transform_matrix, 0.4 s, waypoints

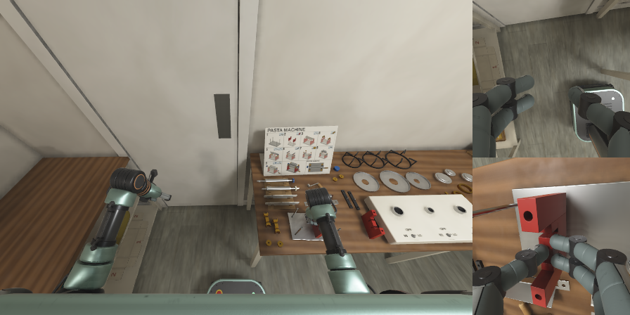R 398 -375 86, -2 -35 -94, 4 94 -35, 1, tips 0 -11 143, 12 7 144, -12 7 144. L 458 330 197, 24 0 -97, -16 -99 -4, 36, tips 0 27 146, 12 -26 147, -12 -26 147. Base. Head 0 49. Camera 131 0 843, 65 0 -76, 0 -100 0
right matrix: -0.999 0.035 -0.017 0.398 0.039 0.937 -0.346 -0.375 0.004 -0.347 -0.938 0.086; gripper: 0.001; thumb: 0.000 -0.011 0.143; index: 0.012 0.007 0.144; middle: -0.012 0.007 0.144
left matrix: 0.958 -0.159 0.238 0.458 -0.163 -0.987 0.000 0.330 0.235 -0.039 -0.971 0.197; gripper: 0.036; thumb: 0.000 0.027 0.146; index: 0.012 -0.026 0.147; middle: -0.012 -0.026 0.147
base: 0.000 0.000 0.000
head: 0.001 0.856

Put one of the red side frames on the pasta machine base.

right matrix: -0.999 0.035 -0.017 0.399 0.039 0.937 -0.347 -0.375 0.004 -0.348 -0.938 0.085; gripper: 0.000; thumb: 0.000 0.017 0.125; index: 0.012 -0.014 0.133; middle: -0.012 -0.014 0.133
left index: 0.012 -0.027 0.147; middle: -0.012 -0.027 0.147
head: 0.002 0.855
